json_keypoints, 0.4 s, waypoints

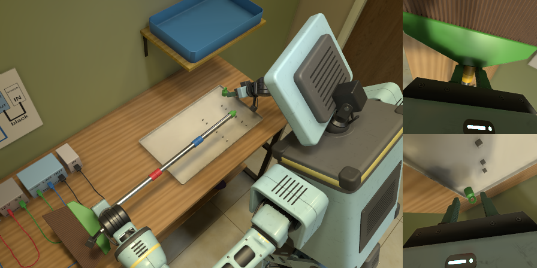R 615 -231 62, 69 5 -72, 19 95 25, 48. L 489 586 164, 54 -4 -84, 84 1 54, 26. Base. Camera -15 726 1285, 38 -45 -81, -71 -71 6
{"right": {"points": [532.3, -236.6, 148.4, 608.8, -263.3, 53.7, 621.9, -198.9, 70.4]}, "left": {"points": [424.1, 590.9, 264.5, 508.1, 586.1, 175.9, 469.6, 585.8, 151.2]}, "base": [0.0, 0.0, 0.000]}

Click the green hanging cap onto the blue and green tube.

{"right": {"points": [551.7, -220.0, 143.5, 631.4, -265.2, 58.9, 640.4, -198.1, 58.7]}, "left": {"points": [422.9, 591.2, 265.0, 497.0, 585.6, 170.3, 480.2, 585.3, 159.3]}, "base": [0.2, 0.5, 0.000]}
